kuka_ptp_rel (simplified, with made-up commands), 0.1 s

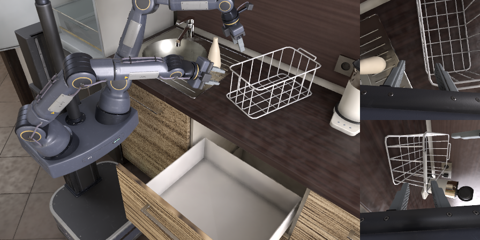R joints -48 57 13 62 -2 19 64, 450 397 594, 29 84 -47, 10 46 88, 40. L joints 51 10 21 65 -33 76 28, 391 608 626, 15 35 -92, 87 -49 -4, 56. Torso joints 447. Camera 1069 -481 1318, -51 54 -67, 73 68 0

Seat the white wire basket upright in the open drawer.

R: PTP_REL {A1 0.67, A2 1.47, A3 1.54, A4 0.64, A5 0.14, A6 -5.47, A7 -0.77}
L: PTP_REL {A1 -1.62, A2 1.73, A3 -0.61, A4 -1.18, A5 -2.59, A6 -0.44, A7 4.70}
